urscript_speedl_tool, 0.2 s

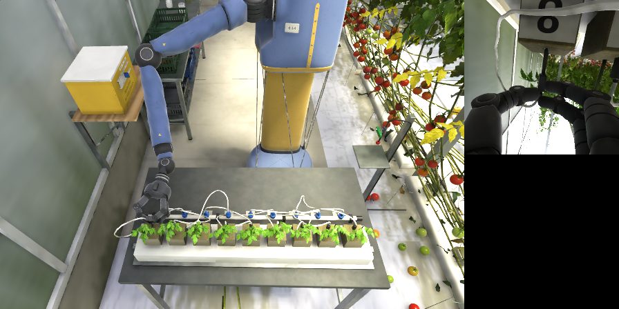R -382 1054 542, -18 12 -98, 98 7 -17, 2, tips 0 -15 159, 15 14 161, -15 4 160. Base. Camera 2056, -3 77 64, 100 4 0

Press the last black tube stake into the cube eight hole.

speedl(in_tool([0.000, 0.000, 0.000, 0.00, 0.00, 0.00]), a=5)
rq_move(255)
set_thumb([0.000, 0.000, 0.000])
set_index([0.000, -0.005, -0.004])
set_middle([0.000, 0.000, 0.000])
set_base([0.000, 0.000, 0.00])
